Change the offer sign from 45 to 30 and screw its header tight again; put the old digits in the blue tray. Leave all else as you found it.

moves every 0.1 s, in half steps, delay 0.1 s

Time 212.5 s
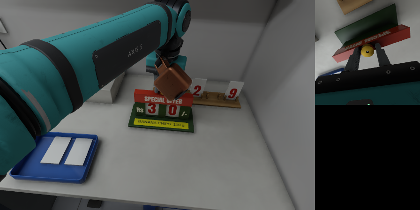C544 R507592361500600500596500473038

R500498500500492500500
R500498500500454500500
R500498498500410500500
R498498498500380500500
R498496498500372500500
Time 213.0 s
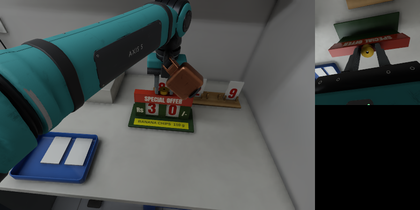C544 R508592361500600500600500508038

R498496498500372500500
R498498498500372498500
R498498498502372498500
R498498498502372500500
R500498498500372500500
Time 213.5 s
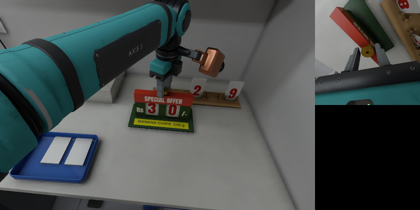C544 R507592361500600500543500590038

R500498498500372500500
R498498498502372500500
R498498498502372500500
R498498498502372500500
R500498500502372500500
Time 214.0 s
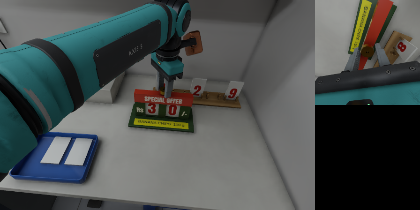C544 R507592361500600499444501583038

R498498498502374500500
R498498498500374500500
R498496498500372500500
R500498498500372500500
R500498498500372502500
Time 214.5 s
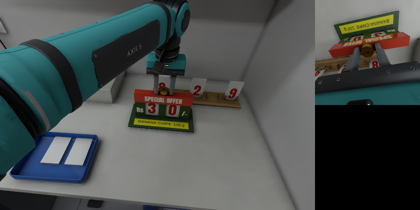C544 R507592361501600500400501494038

R498498498500372502500
R498498500500372502500
R498498500500372500500
R500498498500372500500
R500498498498372500500
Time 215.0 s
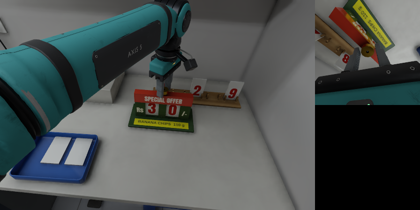C544 R507592361500600501455501411038

R500498498498374500500
R498498498498374500500
R498498498500372500500
R498498498500380500500
R498498498500418500500
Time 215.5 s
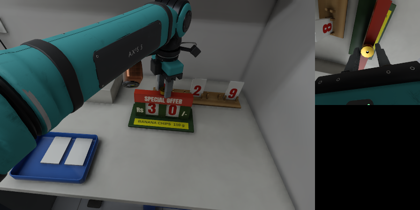C544 R507592361500600500544500410038

hold
hold
R500496498500500498481
hold
hold
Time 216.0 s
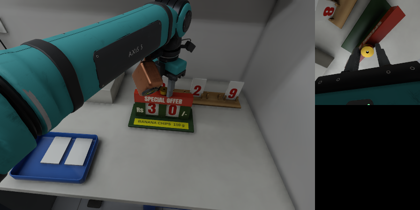C544 R508592361500600500573500432030

R498498498
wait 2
R498498498500546500500
R498498498500592500500
R498498498500624500500
R498498498500628500500
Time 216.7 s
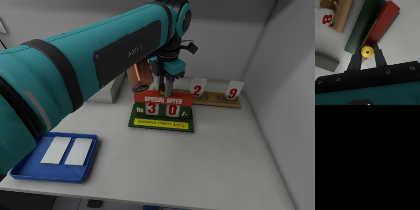C544 R508592361500600500562500421029

R498498498500628500500
R498498498500628500500
R498498498500628500500
R498498498500628500500
R498498498500628500500
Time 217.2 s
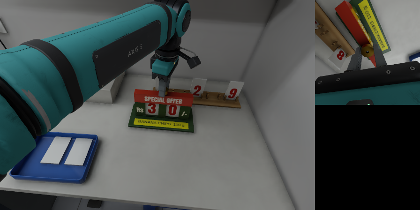C544 R508592361500600500454500411029

R498498498500628500500
R498498498500628500500
R498498498500626500500
R498498498500626500500
R498498498500628500500
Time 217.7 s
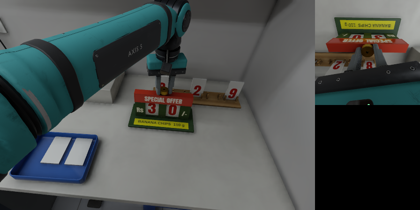C544 R507592361500600500400500494029

R498498498500628500500
R498498498500628500500
R500498498500628500500
R500498498500628498500
R500498498500628498500
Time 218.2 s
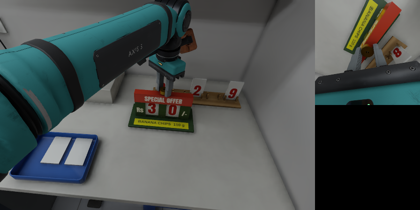C544 R507592361500600500444500583029

R498498498500628498500
R498498498500628500500
R498498498500628500500
R498498498500628500500
R500498498500628500500
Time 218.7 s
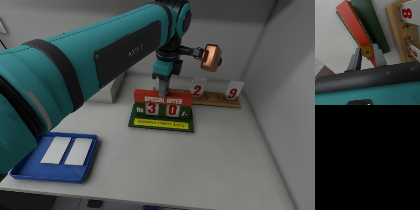C544 R507592361500600500543500590029

R498498498500628500500
R498498498498628500500
R498498498498626500500
R498498498500620500510
R498498498500582500509
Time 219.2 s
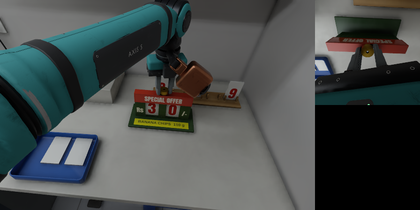C544 R507592361500600500600500508029

hold
hold
R500498500500492502500
R500498498500454500500
R500498498500410500500
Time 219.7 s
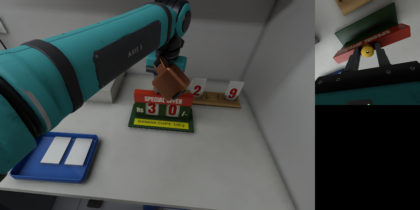C544 R507592361500600500596500473038

R498498498500380500500
R498498498500372500500
R498498498500372498500
R498496498500372498500
R498496498500372500500
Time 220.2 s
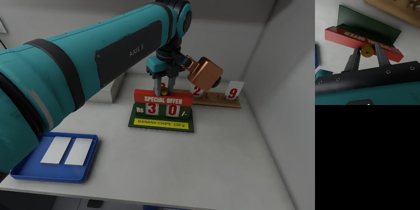C544 R508592361499600499582501557038

R498498498502372500500
R500498498502372500500
R498498498502372500500
R500498498502372500500
R498498498502372500500
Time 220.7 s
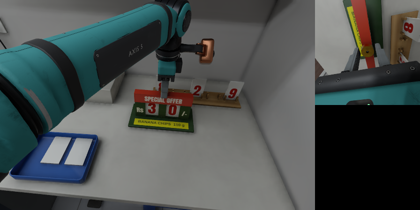C544 R508592361500600499503501600038

R498498498502372500500
R498498498500372500500
R500498500500372500500
R500498500500372500500
R498498498502372500500
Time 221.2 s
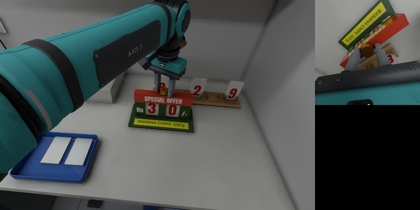C544 R507592361500600499410501544038

R498498498502372502500
R498496498500372502500
R500498498500380500500
R500498498500418500500
hold
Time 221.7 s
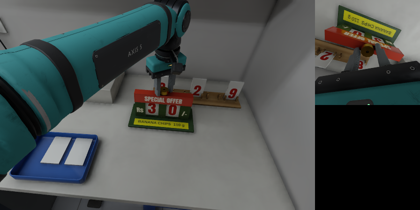C544 R507592361500600500416501446038

hold
R498498500500500500481
R498498498
hold
hold
